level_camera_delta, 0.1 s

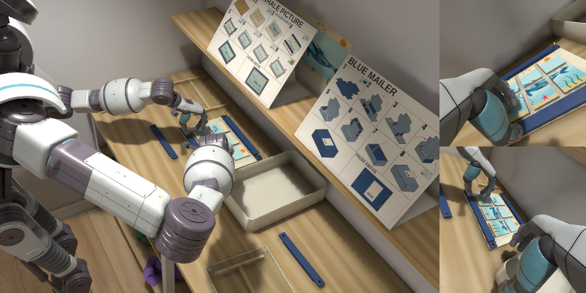R 61 1209 1168, -1 100 0, 42 1 91, 77, tips 22 9 153, 34 107 155, 9 106 155. L -44 1269 1460, 3 100 1, -87 3 -50, 38, tips 21 -29 153, 34 -87 154, 9 -87 154. Base. Camera 1342, 4 68 73, 100 -5 0

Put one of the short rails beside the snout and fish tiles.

R500500500500500500501t500500500i500500500m500500500 L439506493500499501501t500500500i500500500m500500500
